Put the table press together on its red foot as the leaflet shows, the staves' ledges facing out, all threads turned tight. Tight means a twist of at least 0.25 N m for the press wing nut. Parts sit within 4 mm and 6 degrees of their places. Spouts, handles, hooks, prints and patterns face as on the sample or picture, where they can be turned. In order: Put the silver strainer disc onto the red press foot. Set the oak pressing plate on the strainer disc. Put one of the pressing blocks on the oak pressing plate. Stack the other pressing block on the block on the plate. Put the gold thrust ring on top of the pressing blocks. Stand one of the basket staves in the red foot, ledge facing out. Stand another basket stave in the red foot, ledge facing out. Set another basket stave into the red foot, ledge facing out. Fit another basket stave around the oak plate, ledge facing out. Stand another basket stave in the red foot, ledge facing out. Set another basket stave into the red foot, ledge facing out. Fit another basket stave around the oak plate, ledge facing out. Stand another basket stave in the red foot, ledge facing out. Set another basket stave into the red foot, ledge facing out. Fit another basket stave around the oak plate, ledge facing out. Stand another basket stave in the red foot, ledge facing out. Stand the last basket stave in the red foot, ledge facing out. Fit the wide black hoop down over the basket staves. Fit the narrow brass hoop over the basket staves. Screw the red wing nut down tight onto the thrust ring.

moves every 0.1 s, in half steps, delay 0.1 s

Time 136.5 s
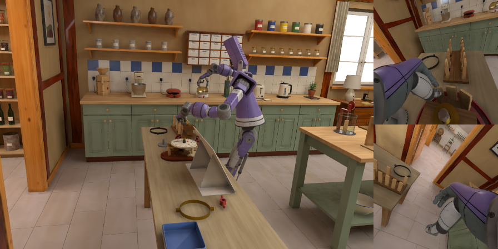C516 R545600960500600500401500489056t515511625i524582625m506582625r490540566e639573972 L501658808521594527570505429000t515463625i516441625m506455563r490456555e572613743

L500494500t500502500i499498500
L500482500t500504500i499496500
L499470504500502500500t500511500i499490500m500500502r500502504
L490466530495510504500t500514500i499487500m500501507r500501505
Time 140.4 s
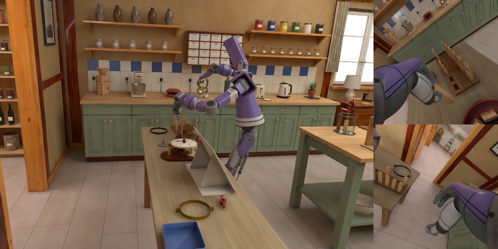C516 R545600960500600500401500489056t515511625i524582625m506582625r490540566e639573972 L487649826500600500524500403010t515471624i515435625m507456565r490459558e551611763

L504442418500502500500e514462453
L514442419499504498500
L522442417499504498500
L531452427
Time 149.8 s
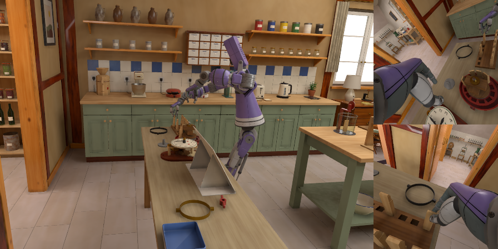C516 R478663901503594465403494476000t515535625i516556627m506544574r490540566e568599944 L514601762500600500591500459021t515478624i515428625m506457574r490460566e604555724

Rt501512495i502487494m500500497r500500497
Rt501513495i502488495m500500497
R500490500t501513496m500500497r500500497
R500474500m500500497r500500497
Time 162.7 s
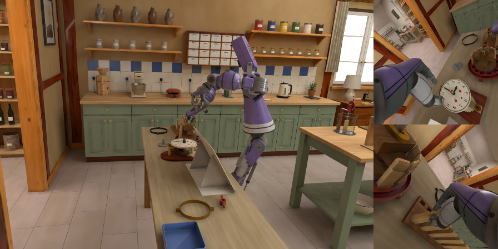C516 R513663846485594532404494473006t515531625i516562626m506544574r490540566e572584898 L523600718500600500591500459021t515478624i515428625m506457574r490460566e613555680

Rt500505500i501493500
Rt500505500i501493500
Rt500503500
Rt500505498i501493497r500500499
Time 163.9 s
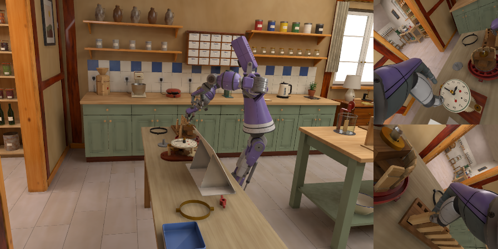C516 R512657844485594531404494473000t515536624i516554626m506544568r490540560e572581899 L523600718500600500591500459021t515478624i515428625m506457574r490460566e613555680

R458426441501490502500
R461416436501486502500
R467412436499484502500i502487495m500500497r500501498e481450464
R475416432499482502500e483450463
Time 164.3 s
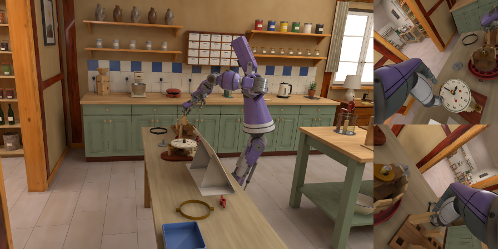C516 R503641832482594530407493465000t515536624i516554626m506544566r490541558e566573891 L523600718500600500591500459021t515478624i515428625m506457574r490460566e613555680

R481418424499480502500e484454459
R489432416501478502500m500501499r500501499e483464453
R494438404499476502500e480468445
R502458398500478500500e478480438
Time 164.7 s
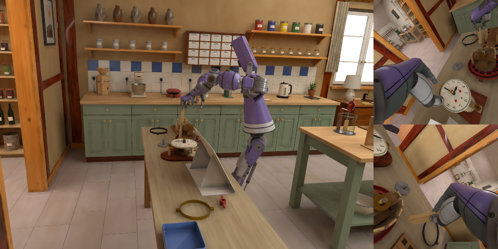C516 R499625815476593527413492452000t515536624i516554626m506545563r490543556e563563883 L523600718500600500591500459021t515478624i515428625m506457574r490460566e613555680

R505470393500478500500e478488431
R507490392499478498500e481498426
R509512398499482498500e483512426
R507530423500488500500e488522441
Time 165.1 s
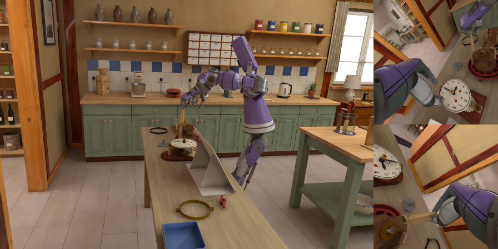C516 R500621793473594523421493439000t515536624i516554626m506545563r490543556e558560868 L523600718500600500591500459021t515478624i515428625m506457574r490460566e613555680

R505540453500492500500
R501532481498496501500
hold
hold
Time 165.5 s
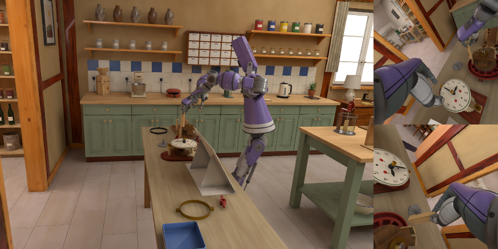C516 R501627784473594521424493435000t515536624i516554626m506545563r490543556e556565859 L523601718500600500591500459021t515478624i515428625m506457574r490460566e613555680

hold
hold
R500516500502500499500
R500536500504502499500
R501560498504504499500
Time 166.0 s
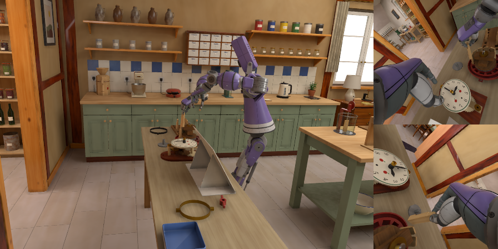C516 R501628784472594521424493435000t515536624i516554626m506545563r490543556e556566859 L523600718500600500591500459021t515478624i515428625m506457574r490460566e613555680

R501576496504504501500e496540478
R501588498e498548480
R500582500
R500568500e503556495
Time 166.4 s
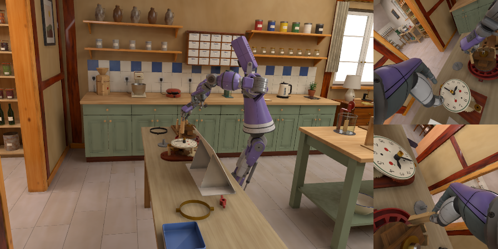C516 R501643784473593525423495437000t515536624i516554626m506545563r490543556e555574855 L523601718500600500591500459021t515478624i515428625m506457574r490460566e613555680

R500548500e502552501
R500522500e502532501
R501506502
Rt503513496i502488496
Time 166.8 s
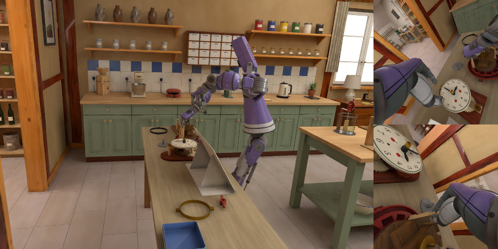C516 R501654784473593525423495437000t515536624i516554626m506545563r490543556e556584855 L523601718500600500591500459021t515478624i515428625m506457574r490460566e613555680

hold
R498500501
R498502501
R498504499
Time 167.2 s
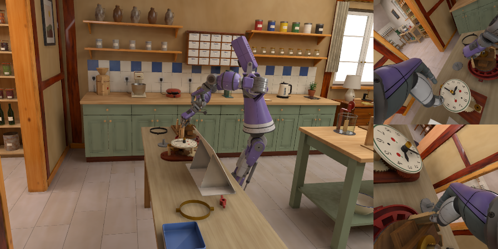C516 R501654784473593525423495436000t516536624i516555626m506545563r490543556e556584855 L523601718500600500591500459021t515478624i515428625m506457574r490460566e613555680

R499506498
R500504500
R500504500
R500504500
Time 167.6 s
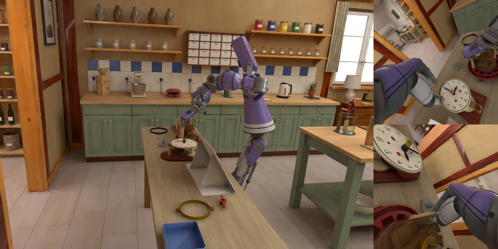C516 R501655784473593525423494436000t516536624i516555626m506545563r490543556e556585854 L523600718500600500591500459021t515478624i515428625m506457574r490460566e613555680

R500506500
R500506500
R502506499
R500506500
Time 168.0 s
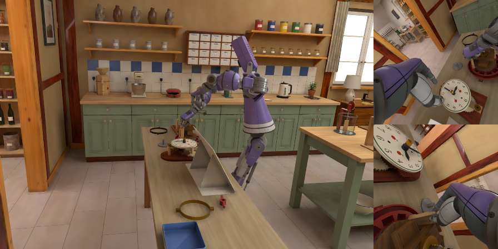C516 R501656784473593525423494436000t516536624i516555626m506545563r490543556e556586854 L523600718500600500591500459021t515478624i515428625m506457574r490460566e613555680

R500508500
R500510500e502516499
R500510500e504522501
R500510500e505522503
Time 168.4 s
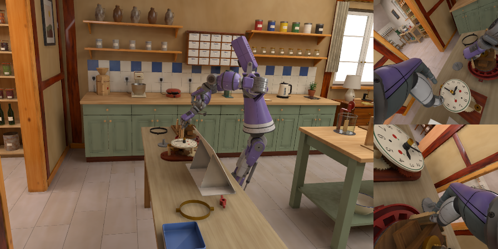C516 R501658784473593525423495436000t516536624i516555626m506545563r490543556e557587854 L523600718500600500591500459021t515478624i515428625m506457574r490460566e613555680

R500506500e502514501
R500500500 L500500500
hold
hold
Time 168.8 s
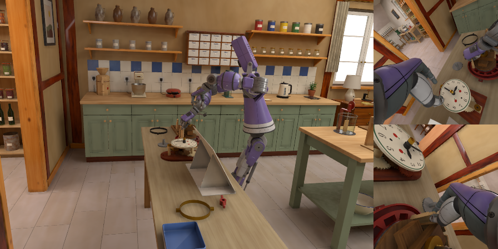C516 R501659784473593525423495437000t515536624i516555626m506545563r490543556e557590855 L523601718500600500591500459021t515478624i515428625m506457574r490460566e613555680

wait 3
Rt502513496
Rt501506498i501494498
R500498500t500499500i500501500
hold
R498496501t500498500i500502500
Rt500498500i499502500
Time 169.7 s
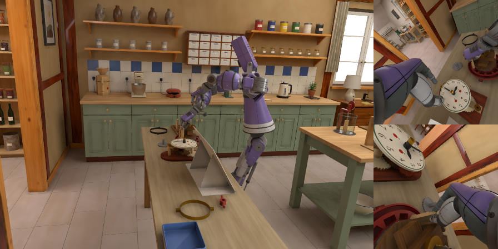C516 R501658784473593525423495436001t515534625i516556626m506545563r490543556e557590855 L523600718500600500591500459021t515478624i515428625m506457574r490460566e613555680

R498494499t500497500i499503500
R499484498t500493500i499509499m500500503r500498504
R499472502500502500500t500495500i499507499m500499507r500499505
R493458525495508497500t500498500m500499504r500499505e497470526
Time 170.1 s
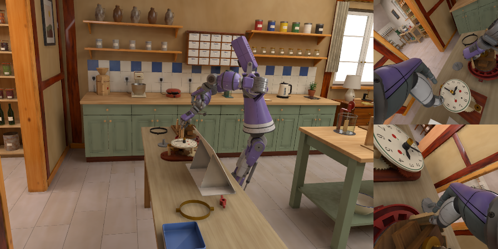C516 R501657783473593525423494436006t515531625i516559626m506545564r490542556e557589855 L523600718500600500591500459021t515478624i515428625m506457574r490460566e613555680

R485452550490512493500m500499506r500499506
R485458579487516491500m500499505r500499505
R494474597487516489500r500499504
R502484610485516492500e525488603
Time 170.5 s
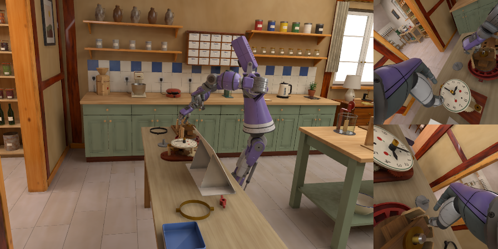C516 R499648792478595521418494443010t515529625i515565625m507543571r490541564e557584864 L523600718500600500591500459021t515478624i515428625m506457574r490460566e613555680

R508492610485516492500m500501502e533490601
R514500608488514493500e540496597
R517504612488514493500e548500595
R520508609488514493500e552502587
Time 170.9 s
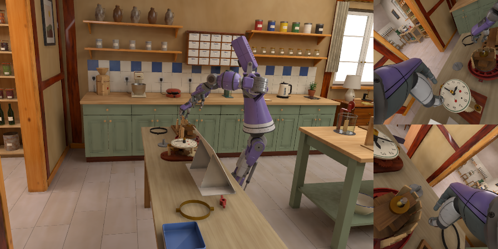C516 R501646815486598513412493453010t515529625i515565625m507544574r490540566e564582885 L523600718500600500591500459021t515478624i515428625m506457574r490460566e613555680

R520510607488516493500e556502580
R520516609490516494500e561504574
R520518607490516494500e561504568
R519526605490516494500e561506560
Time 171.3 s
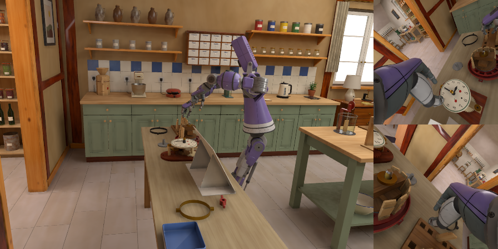C516 R505648838490599505407493464010t515529625i515565625m507544574r490540566e576583903 L523600718500600500591500459021t515478624i515428625m506457574r490460566e613555680

R518534599490516494500e558510550
R512540573493512498500e542514532
R508552542495508497500e520520513
R503552518
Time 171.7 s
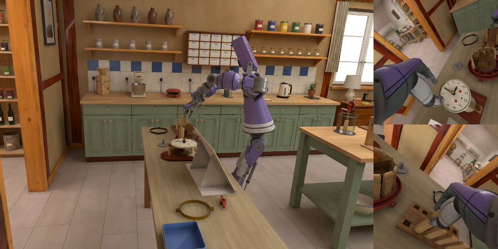C516 R509654857494600499404494474010t515529625i515565625m507544574r490540566e587585913 L523600718500600500591500459021t515478624i515428625m506457574r490460566e613555680

R499542504
R499522498
hold
R500500500
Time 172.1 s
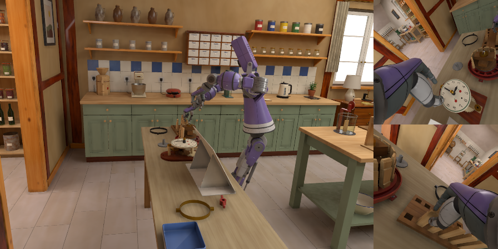C516 R509663859495600499403494476010t515529625i515565625m507544574r490540566e588589913 L523600718500600500591500459021t515478624i515428625m506457574r490460566e613555680

hold
Rt500504500i501497500
Rt500506500i501495500
hold
Rt500505500i500495500
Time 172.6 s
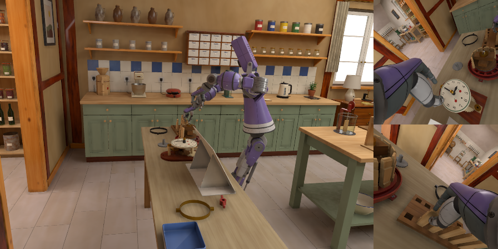C516 R509663859495600499403494476007t515532625i516563626m507544574r490540566e588589913 L523600718500600500591500459021t515478624i515428625m506457574r490460566e613555680

Rt500505500i500495500
Rt499505500i500495500
Rt500503500
Rt500505498i501495498m500500499
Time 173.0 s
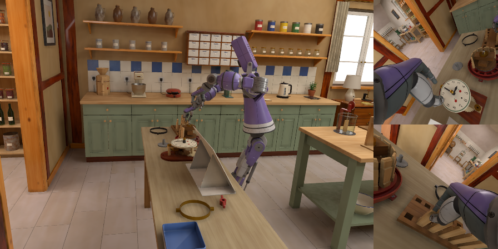C516 R509663859494600499403494476000t515537625i516558626m507544574r490540566e588589913 L523600718500600500591500459021t515478624i515428625m506457574r490460566e613555680

Rt501509496i502491496m500500497r500500498
Rt501513495i502488495r500500497
R500498500m500500497
R500484500m500500497r500500497
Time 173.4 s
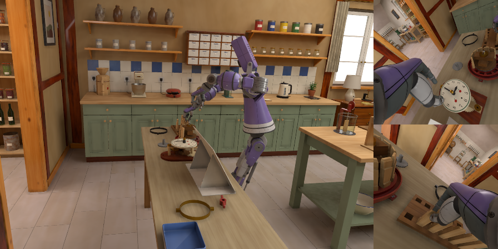C516 R509663859495600499403494476000t515538624i516557625m507544572r490540564e588589913 L523600718500600500591500459021t515478624i515428625m506457574r490460566e613555680

R499466496m500500497r500500497
R494452479500494500500t502512496m500500497
R487448456500486500500m500500497r500500497
R484436438500480500500
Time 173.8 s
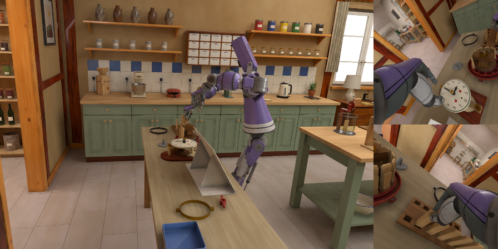C516 R509658858495600499403494474000t515538624i516557625m507544569r490540560e587586913 L523600718500600500591500459021t515478624i515428625m506457574r490460566e613555680

R486428429500474500500m500500497r500501497e466458474
R487424425501470502500e465454472
R489424424501470502500m500500497e464454469
R493432423500470500500m500500497r500501499
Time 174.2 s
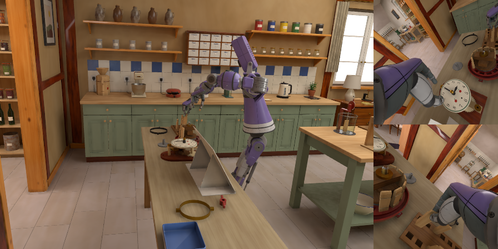C516 R506643843494600498410493458000t515538624i516557625m507544566r490541557e580578908 L523600718500600500591500459021t515478624i515428625m506457574r490460566e613555680

R492426419500468500500
R496432418499466498500
R498434413500466500500m500501499r500501499
R500442411498468501500
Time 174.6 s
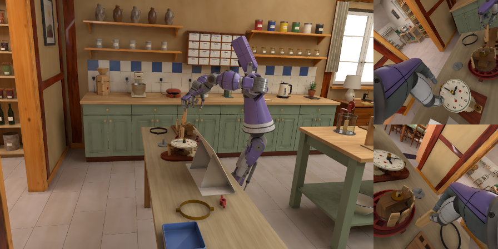C516 R505628827495600497422494438000t515538624i516557625m507545563r490542556e573571900 L523600718500600500591500459021t515478624i515428625m506457574r490460566e613555680

R501450408498466501500
R503458401500466500500e463486434
R505468399500466500500e463490427
R508484396500466500500e464502423
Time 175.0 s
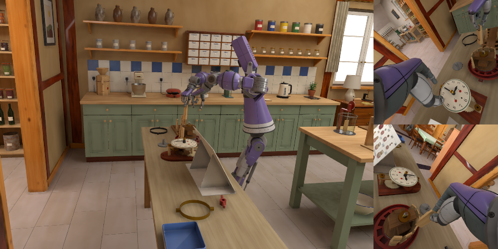C516 R505617807496600495439494421000t515538624i516557625m507545562r490543556e565568888 L523600718500600500591500459021t515478624i515428625m506457574r490460566e613555680

R510506397498468501500e467518420
R510534412498474501500e475530428
R508552431498480501500e483536440
R504558462500488500500
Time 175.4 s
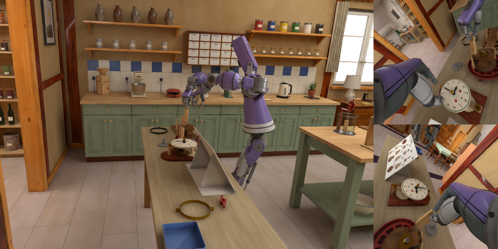C516 R507618786497600494459493409000t515538624i516557625m507546562r490543556e559570872 L523600718500600500591500459021t515478624i515428625m506457574r490460566e613555680

R502544485
R501524496
R502508499
hold
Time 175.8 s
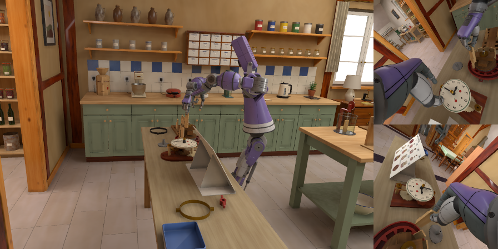C516 R507627781498600494464494407000t515538624i516557625m507546562r490543556e557576867 L523600718500600500591500459021t515478624i515428625m506457574r490460566e613555680

hold
R499514502502500499500
R499532504504500499500
R501556504
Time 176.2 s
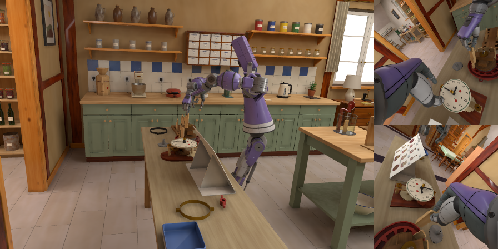C516 R507628781498600494464494407000t515538624i516557625m507546562r490543556e557577867 L523600718500600500591500459021t515478624i515428625m506457574r490460566e613555680

R501576502
R500588500e502546491
R500584500e503542489
R502570499
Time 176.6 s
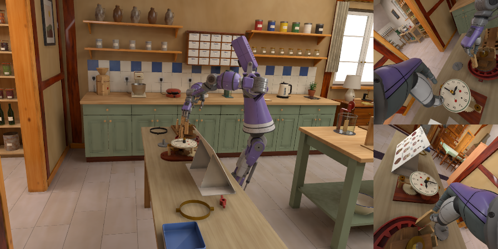C516 R507643781498600496464495407000t515538624i516557625m507546562r490543556e558584866 L523600718500600500591500459021t515478624i515428625m506457574r490460566e613555680

R500544500
R500524500
hold
hold
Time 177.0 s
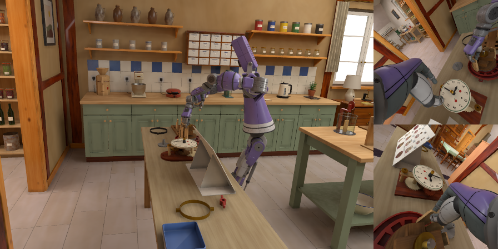C516 R508654781498600496464495407000t515538624i516557625m507546562r490543556e558590864 L523600718500600500591500459021t515478624i515428625m506457574r490460566e613555680

hold
R500500500
R500502500
R499504498
R499506498
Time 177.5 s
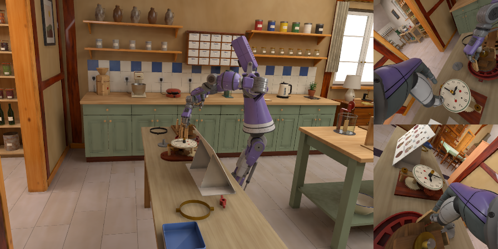C516 R507654781498600496464495407000t515538624i516557625m507546562r490543556e558590864 L523600718500600500591500459021t515478624i515428625m506457574r490460566e613555680

R500506500
R502506499
hold
R500504500
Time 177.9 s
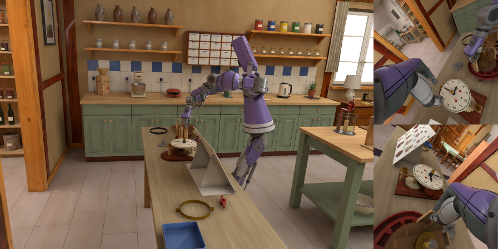C516 R507655781498600496464495407000t515538624i516557625m507546562r490543556e559591864 L523600718500600500591500459021t515478624i515428625m506457574r490460566e613555680

R500504500
R500506500
R500506500
R500508500
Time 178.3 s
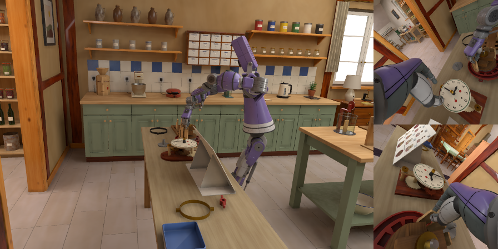C516 R508656781498600496464495407000t515538624i516557625m507546562r490543556e559592863 L523600718500600500591500459021t515478624i515428625m506457574r490460566e613555680

R500510500
R500512500
R500510500
R500504500
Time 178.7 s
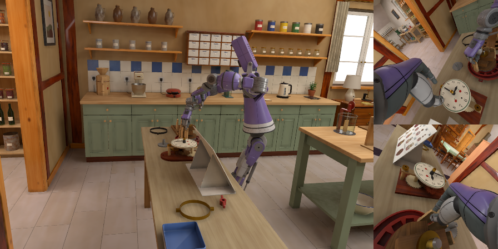C516 R508658781498600496464495407000t515538624i516557625m507546562r490543556e559593863 L523600718500600500591500459021t515478624i515428625m506457574r490460566e613555680

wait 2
R500500500t502506498i501494498
R500498500t500499500i500499500
Ri500501500
R500498500t500499500i500502500
R500498500t500499500i500502500
R500494500t500498500i500503500
